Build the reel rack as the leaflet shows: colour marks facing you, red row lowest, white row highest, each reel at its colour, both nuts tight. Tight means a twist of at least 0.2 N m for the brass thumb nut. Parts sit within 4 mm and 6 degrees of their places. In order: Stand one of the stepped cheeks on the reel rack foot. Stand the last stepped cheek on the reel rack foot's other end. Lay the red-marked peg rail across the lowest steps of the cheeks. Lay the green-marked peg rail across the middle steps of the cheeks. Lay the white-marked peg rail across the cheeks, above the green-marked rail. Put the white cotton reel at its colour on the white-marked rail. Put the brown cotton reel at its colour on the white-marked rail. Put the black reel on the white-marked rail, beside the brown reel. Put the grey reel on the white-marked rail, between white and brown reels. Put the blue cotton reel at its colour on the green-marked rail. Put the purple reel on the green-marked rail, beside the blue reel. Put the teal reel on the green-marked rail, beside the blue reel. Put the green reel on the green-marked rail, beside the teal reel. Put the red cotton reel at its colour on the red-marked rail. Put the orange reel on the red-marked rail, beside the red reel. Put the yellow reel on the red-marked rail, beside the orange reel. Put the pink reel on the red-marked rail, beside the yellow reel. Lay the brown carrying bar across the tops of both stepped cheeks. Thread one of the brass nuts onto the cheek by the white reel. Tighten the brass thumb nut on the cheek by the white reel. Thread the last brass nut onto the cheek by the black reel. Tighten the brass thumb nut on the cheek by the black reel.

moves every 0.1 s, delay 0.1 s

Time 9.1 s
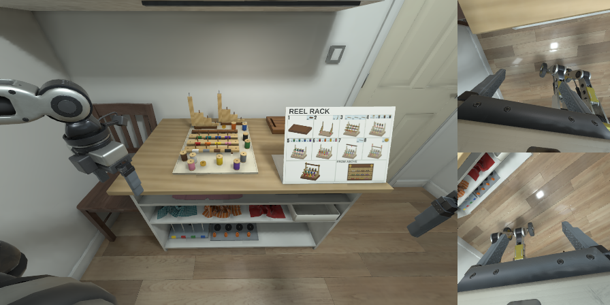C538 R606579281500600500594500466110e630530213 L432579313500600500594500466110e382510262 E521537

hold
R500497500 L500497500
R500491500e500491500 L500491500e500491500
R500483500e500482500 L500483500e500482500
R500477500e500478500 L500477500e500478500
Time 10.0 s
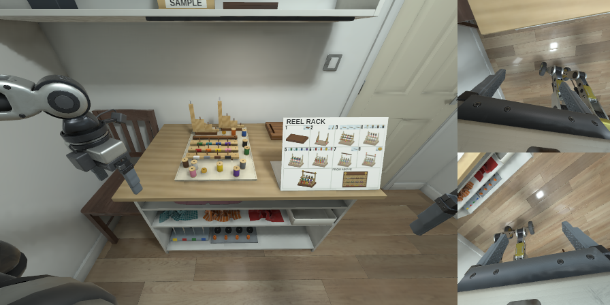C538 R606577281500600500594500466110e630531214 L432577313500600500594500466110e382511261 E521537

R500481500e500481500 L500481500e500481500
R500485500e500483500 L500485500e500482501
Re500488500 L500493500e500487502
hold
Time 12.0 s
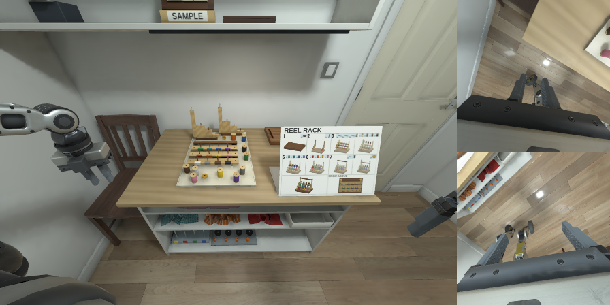C538 R606579281500600500594500466110e630530213 L399596331499600503594500534030e382512264 E521537

L470519517501481501500
L470519517501481501500
L471518517501482501500
L475515514501485501500
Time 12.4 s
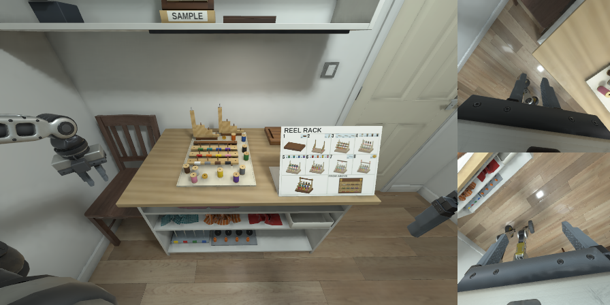C538 R606579281500600500594500466110e630530213 L386604338497600504580500560030e381519270 E521537

L481512511501488501500
L487508508501491500500
L492505505501495500500
hold
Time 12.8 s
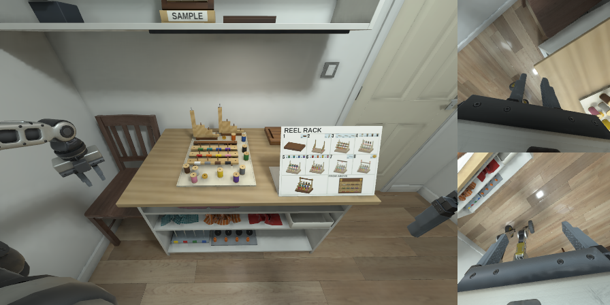C538 R606579281500600500594500466110e630530213 L378609342496600504569500572030e381526273 E521537

hold
L500500500
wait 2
B505500494
B514500484
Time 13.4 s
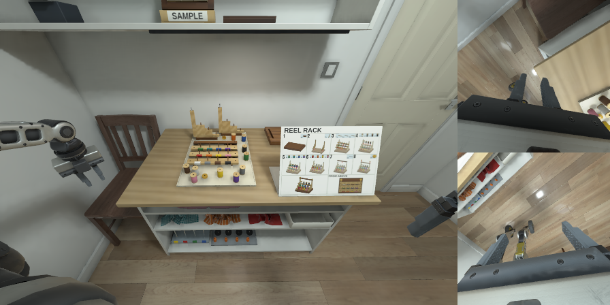C538 R606579281500600500594500466110e630530213 L378609343496600505569500573030e381526274 E521537

B524499472
L502501502 B533499461
R501501500 L502500502 B542498451
B549498443
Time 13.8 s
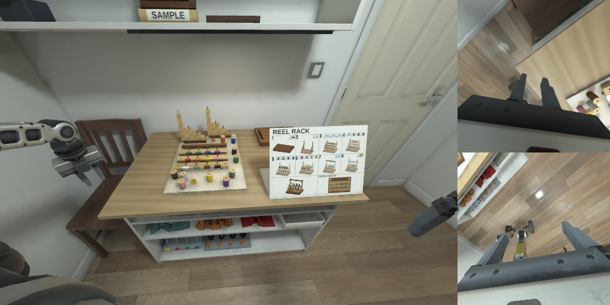C538 R606579281500600500594500466110e630530214 L378610343496600505569499573030e382527274 E521537

B555497436
R501501500 L501500501 B560496430
B563495425
B565495423
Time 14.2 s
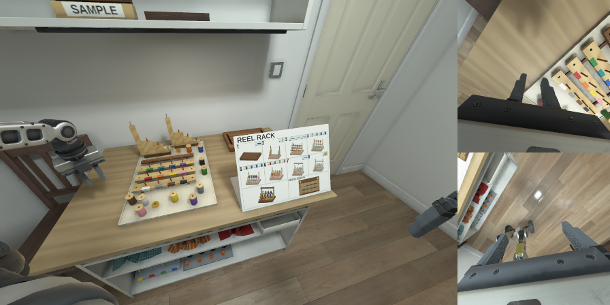C538 R606579281500600500594500466110e630530213 L378610343496600505569499573030e382527274 E521537

R501500500 L501499500 B566495422
B565496423
B562496426
B558496431
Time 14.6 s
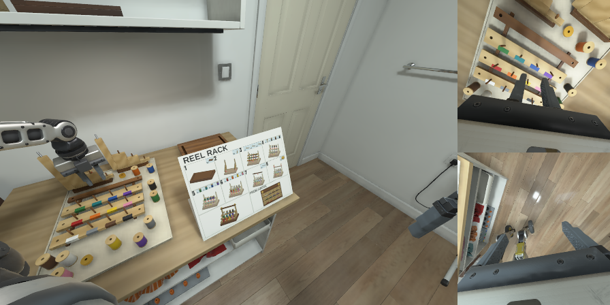C538 R606579281500600500594500466110e630530213 L378610343496600505569500573030e382527274 E521537

B553497438
B547498445
L499500499 B540498454
B531498464
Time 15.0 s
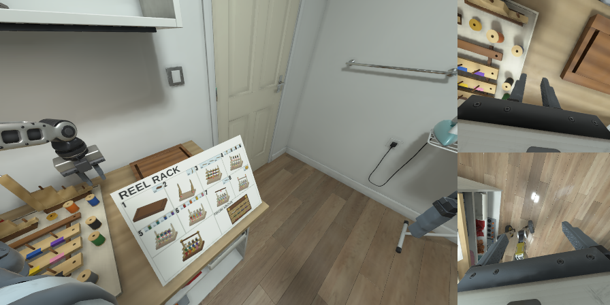C538 R606579281500600500594500466110e630530213 L378609343495600504569500573030e381527274 E521537

L499499498 B521499474
R499499499 B511500486
R498499500 L498500498500499500500 B503501493
B500500486
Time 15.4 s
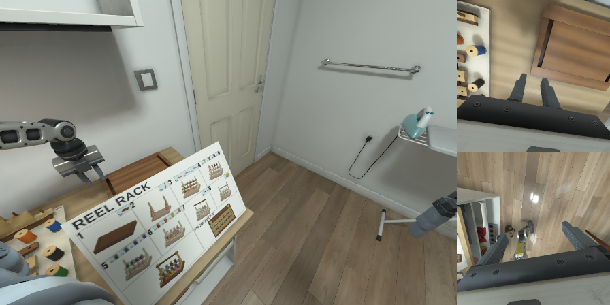C538 R606579281500600500594500466110e629530213 L378609343495600505569500573030e381527273 E521537

B500500470
R502501499 L502499501 B500500454
L502500501500501500500 B500500443
L501500501 B500500435
